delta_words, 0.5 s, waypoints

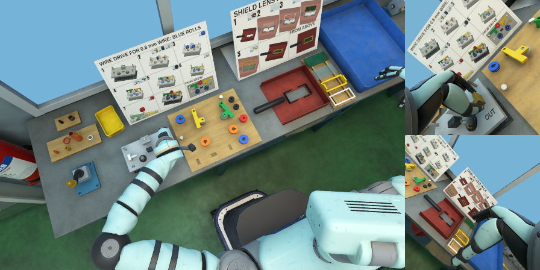R 543 619 333, 0 100 0, -42 0 91, 81, tips 13 -10 103, 18 89 104, 3 89 105. L -131 879 259, 0 100 0, 42 0 -91, 13, tips 13 -22 104, 13 -56 105, 6 -38 53. Base. Camera 966, 0 95 31, 100 0 0

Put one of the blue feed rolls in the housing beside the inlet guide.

R right 0 L right 1 up 34 away 4 ccw 2 open 1t500500500i500499500m500501502 B500500500
